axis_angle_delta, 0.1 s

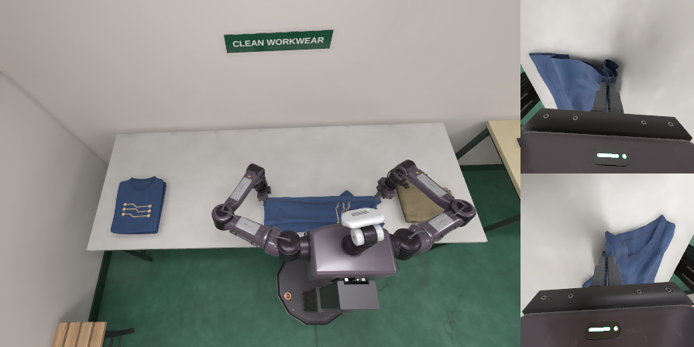R 413 -315 83, -14 19 -97, -99 -2 14, 3. L 416 313 85, -14 -19 -97, 99 -3 -14, 3. Base. Camera -137 290 1554, 44 4 -90, -1 -100 -4

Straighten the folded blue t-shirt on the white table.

right position: 1.8 0.1 -1.4; rotation: -0.95 0.30 0.00 2.8
left position: 1.9 -0.1 -1.4; rotation: 0.94 0.33 0.00 2.5; gripper: 0.0
base: 0.0 0.0 0.0
